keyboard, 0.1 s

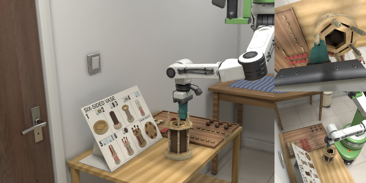R 190 596 1614, 0 100 0, -60 0 -80, 3. Base. Camera 774, -1 28 96, 100 3 0

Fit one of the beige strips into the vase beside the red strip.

> f3
